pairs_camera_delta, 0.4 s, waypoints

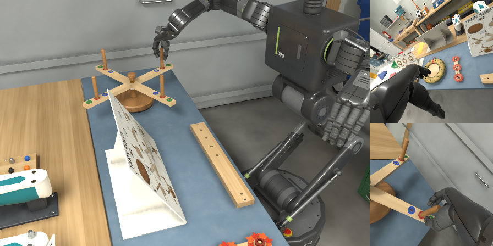R -108 -313 1623, -1 82 57, -68 -42 60, 28, tips 15 25 124, 24 68 125, 7 69 125, -10 41 64, -22 40 58. L 361 7 803, -1 82 58, 70 -41 59, 96, tips 15 12 123, 21 -106 124, 4 -106 125, -13 -107 122, -28 -104 102. Base. Camera 852, 0 -82 -58

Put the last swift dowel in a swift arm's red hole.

R: position x=+0 y=-9 z=-6 thumb thumb_x=-1 thumb_y=+0 thumb_z=+0 index index_x=+0 index_y=+0 index_z=+0 middle middle_x=+0 middle_y=+0 middle_z=+0 ring ring_x=+0 ring_y=+0 ring_z=+2 little little_x=+1 little_y=-1 little_z=+2 | L: position x=+0 y=+0 z=+0 | base forward=+0 left=+0 turn_left=+0.0
